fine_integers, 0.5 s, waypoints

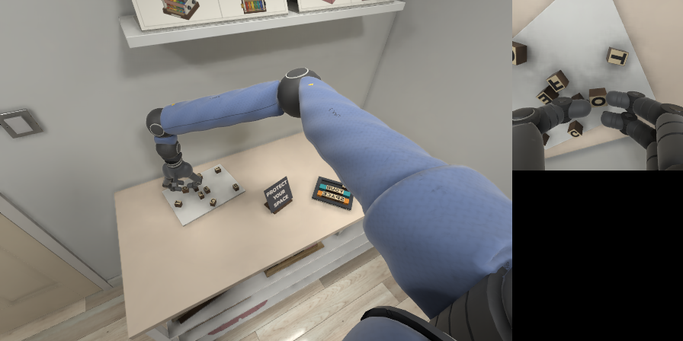R 859 46 57, 19 -3 -98, 30 95 3, 15, tips 0 -20 158, 15 20 161, -15 16 159. Camera 136 -30 808, 67 -23 -70, -32 -95 0
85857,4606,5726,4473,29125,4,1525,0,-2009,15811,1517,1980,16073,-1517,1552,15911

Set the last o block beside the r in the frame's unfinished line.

84392,-580,9028,3415,29256,93,0,0,-1744,15694,1517,1553,15906,-1517,1452,15911
